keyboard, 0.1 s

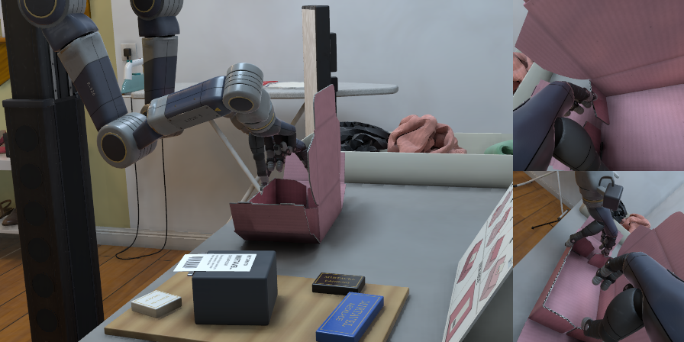R 12 323 1434, 7 98 17, 35 -19 92, 48, tips 15 16 124, 24 78 125, 6 78 125, -10 41 65, -22 40 59. L 65 394 1619, 9 99 -10, -98 7 -16, 96, tips 15 20 119, 21 -107 123, 4 -104 126, -12 -99 122, -28 -98 105. Base. Camera 1225, -1 22 98, 100 4 0

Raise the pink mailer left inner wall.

R> a10 s18 i3 l1 x1
